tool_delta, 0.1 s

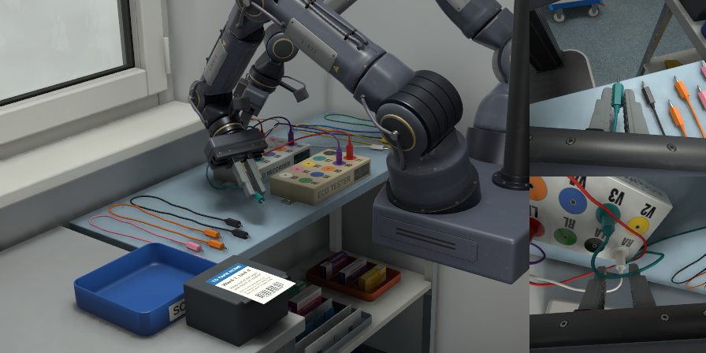R -78 606 1805, -44 90 7, -17 0 -99, 25. L -41 636 1553, 38 66 -65, -86 0 -50, 13. Base. Camera 707, -1 36 93, 100 3 0

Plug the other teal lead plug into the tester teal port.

R509489473500519502500 L523488473497483503487 B500500500
